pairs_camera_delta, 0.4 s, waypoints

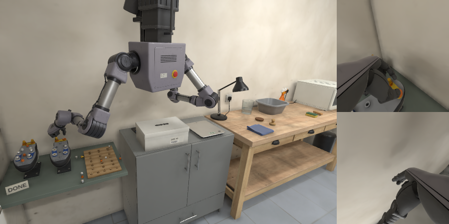R 63 -319 1599, 52 -81 27, -85 -51 12, 96, tips 15 -12 123, 26 105 124, 5 106 125, -16 106 122, -40 102 103. L -710 144 1275, 1 64 77, 100 -2 0, 13, tips 15 -27 124, 22 -66 125, 5 -43 74, -11 -40 66, -27 -38 59. Base. Camera 813, 3 -94 -34

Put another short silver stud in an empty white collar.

R: position x=+0 y=+0 z=+0 | L: position x=+46 y=+9 z=+37 rotation rx=-26.7 ry=+7.2 rz=+14.9 thumb thumb_x=+0 thumb_y=+0 thumb_z=+0 index index_x=+0 index_y=-1 index_z=+0 middle middle_x=+0 middle_y=+0 middle_z=+0 ring ring_x=+0 ring_y=+0 ring_z=+0 little little_x=+0 little_y=+0 little_z=+0 | base forward=+0 left=+0 turn_left=+0.0
